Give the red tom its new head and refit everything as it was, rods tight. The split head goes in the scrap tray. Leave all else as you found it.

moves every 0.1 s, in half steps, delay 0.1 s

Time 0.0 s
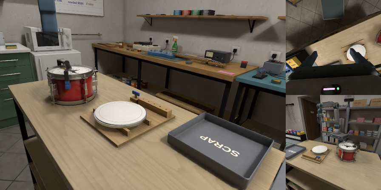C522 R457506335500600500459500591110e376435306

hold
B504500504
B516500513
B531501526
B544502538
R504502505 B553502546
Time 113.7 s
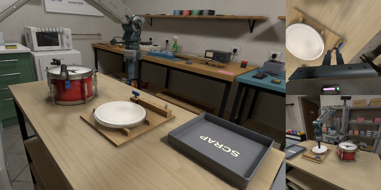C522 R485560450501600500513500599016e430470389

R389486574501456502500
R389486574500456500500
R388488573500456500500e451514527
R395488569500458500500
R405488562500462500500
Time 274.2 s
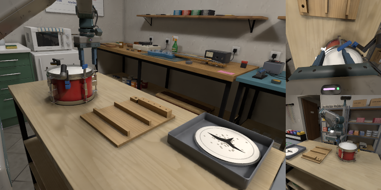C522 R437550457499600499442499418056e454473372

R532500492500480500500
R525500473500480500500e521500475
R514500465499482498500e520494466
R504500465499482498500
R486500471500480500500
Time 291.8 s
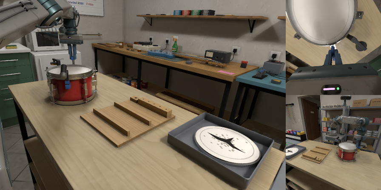C522 R404552496500600500400500504010e418495409

hold
hold
R500498500500478500500
R500494500500456500500
R500476500500468500500
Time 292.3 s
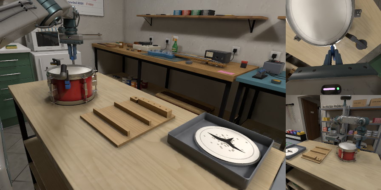C522 R404552496500600500400500499009e417495409

R499454494
R496450464502510499500
R495460429500520500500
R497472400501526502500e570404418
R491488383501528502500e562404407
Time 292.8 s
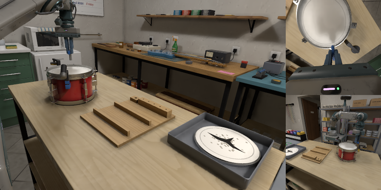C522 R403542486500600500400500499008e422484402

R488498371498532501500e544406402
R487498365498534501500e526408400
R489498368498532501500e510418400
R489498379498530501500e498428406
R492498402498524501500
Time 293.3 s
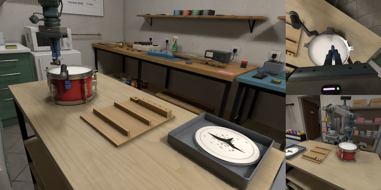C522 R401541452500600501404500528008e432459376

R494498430498518501500
R497500461498510501500
hold
hold
R500510491
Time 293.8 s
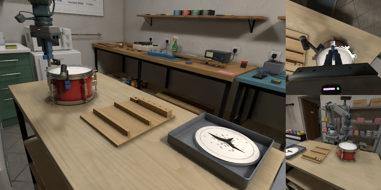C522 R400541439500600500408500539008e430449363

R499520485
R499528489
R500532496
R500528500
R499522498
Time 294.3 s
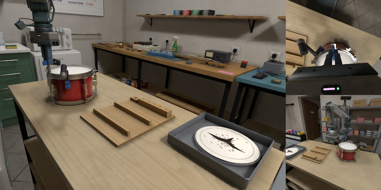C522 R400548437500600500408500539008e430450364

R500518500
R500516500
R500510500
hold
hold
R500502500500500500540
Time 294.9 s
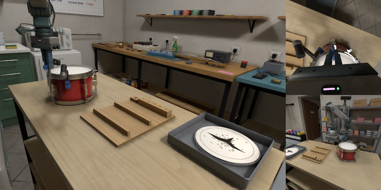C522 R400551437500600500408500539008e431451366

R500502500500500500540
R500502500500500500530
hold
hold
hold
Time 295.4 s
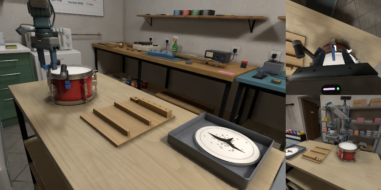C522 R400552437500600500408500539056e431451366

R489496496
R471490489
R458488486500498500500
R459494488500494500500e490496502
R463500497500488500500
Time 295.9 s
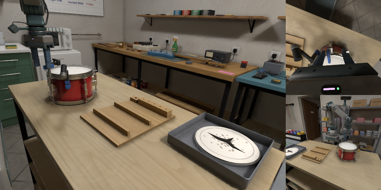C522 R393550435500600500407500538056e428450365

R466500507500484500500
R470500516500482500500
R480500527501482502500
R499502531501480502500
R519500531500480500500
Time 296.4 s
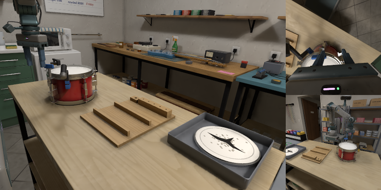C522 R386550439500600500403500523056e427452370

R529500524500482500500
R533500513500482500500
R532500498500480500500
R532500483500480500500e526500479
R528500469500482500500e522494472
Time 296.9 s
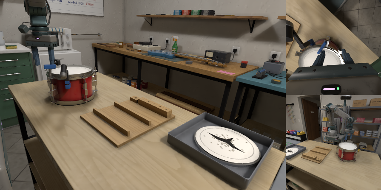C522 R393550442499600500400499505055e432456372

R519500460500482500500e515486466
R501500455500482500500e507484468
R482500458500482500500e500486476
R475500465499480498500
R471500476499480498500
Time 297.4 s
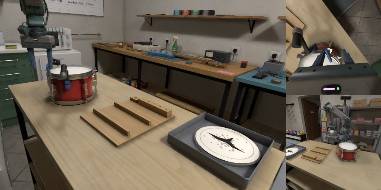C522 R394550432500600500401500487056e435453364

R467500491500482500500
R465500505500482500500
R472500520498482501500
R486500531498482501500
R503502534501480502500
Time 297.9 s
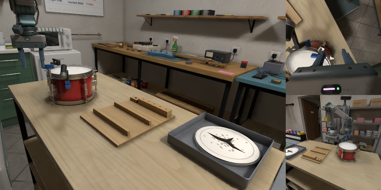C522 R387550433500600500405500470056e433453367

R514502531501480502500
R525500521500482500500
R535500512500482500500e526514499
R539500499502482499500e530510488
R541500483500482500500
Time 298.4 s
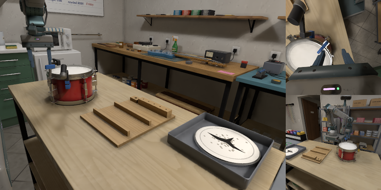C522 R392550439499600500412499453055e438459371

R529500468500480500500
R514500456500480500500
R502500453500482500500
R495500461499482498500
R485500472499482498500
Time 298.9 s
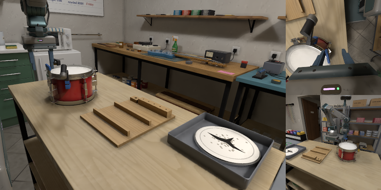C522 R397551429499600500421500438056e443457363

R471500481500482500500
R465500492500482500500
R467500509500480500500
R476500524498480501500e505522533
R491500533498482501500e509528533
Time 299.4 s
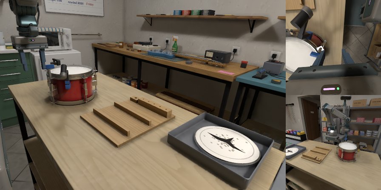C522 R390551427500600500434500425056e442456364

R505500535500482500500
R513500532500480500500
R524500522500480500500
R537502513500482500500
R544500499502482499500
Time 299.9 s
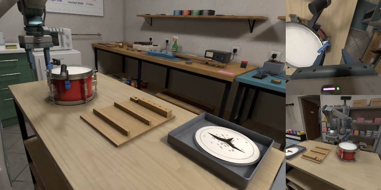C522 R393551435500600499448499415055e445463370

R542500482503482501500
R533500471500484500500
R519500471500488500500e520500477
R503502496500492500500e509508500
R491506533e494518534
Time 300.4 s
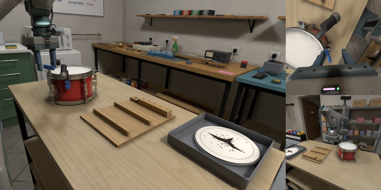C522 R401551430500600500461500408056e451463364

R488508545
R493504528
hold
hold
hold
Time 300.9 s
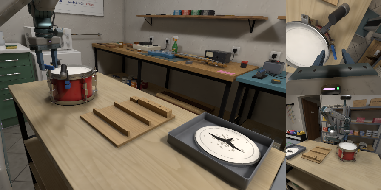C522 R400552437500600500461500408056e450466370

R498500501500500500460
R499500498500500500460
R500500500500500500460
R500500500500500500483
hold
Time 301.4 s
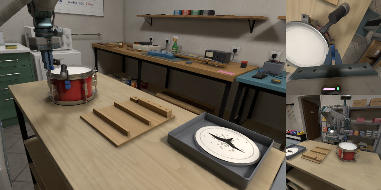C522 R400552437500600500461500408008e450466370

hold
R500500500500520500500
R500500500500552500500
R500500500500582500500e470470492
R500500500500604500500
R500500500500614500500e456462490
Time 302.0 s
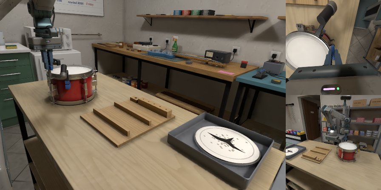C522 R400552437500600500432500427008e446462369

R499500498500618500500
R499500498500618500500
R499498498500618500500e453470494
R499498498500610500500
R500498500500596500500
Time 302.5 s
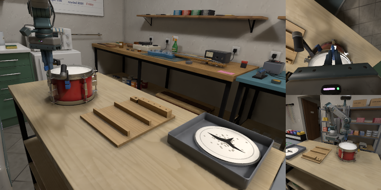C522 R400552437500600500404500527008e433452366

R499498498500570500500
R499498498500536500500
hold
hold
R499498498500478500500
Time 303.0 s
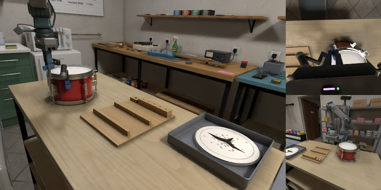C522 R400552437500600500428500569011e427450366

R499496498500456500500e521508497
R499480498501466502500
R503460501
R517450518500506500500
R537456542499516498500
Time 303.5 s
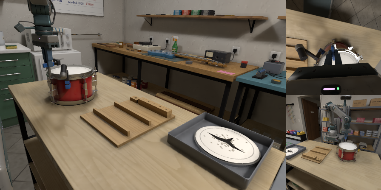C522 R400548437499600500414499551008e430450364

R560474567500522500500
R573490580500524500500e528542546
R578500587500526500500e529552557
R579502589502528499500e521554559
R578500587501528497500e515556559
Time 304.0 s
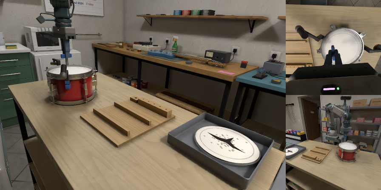C522 R415541455499600499426500567008e434457373

R577500583501528497500e509562562
R572500579502526499500
R564500569502522499500
R547500553502516499500
R530500537502510499500
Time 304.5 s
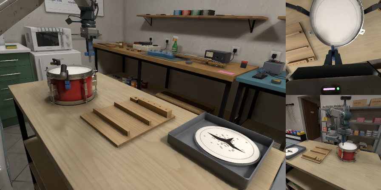C522 R435541477499600500445500583008e436474389

R515500517
R504498505500502500500
hold
hold
R494516501500498500500
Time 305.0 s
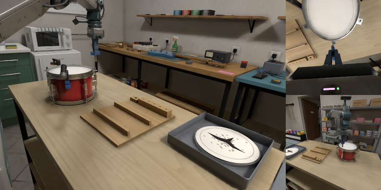C522 R439541482499600500449500586008e435480394

R489532501500496500500
R492538502
R496532502
R500524500
R501520497
